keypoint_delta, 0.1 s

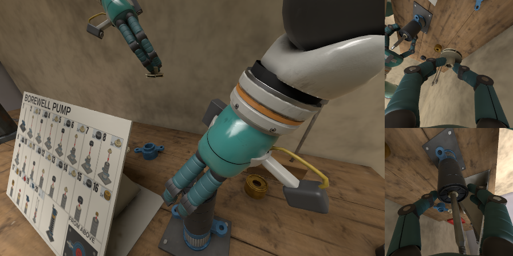R 15 182 139, -31 93 21, -70 -6 -72, 59, tips 0 -29 148, 12 42 149, -12 50 147. L -95 21 356, 50 86 -10, -12 19 97, 20, tips 0 15 145, 12 -12 145, -12 -32 147. Base. Head 19 30. Camera 353, 0 49 87, 100 0 0

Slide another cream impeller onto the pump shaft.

R500500500505500505495499495t500497499i500504500m500505500 L501499498502497485498503515t500494498i500510496m500500500 B500500500 E499500
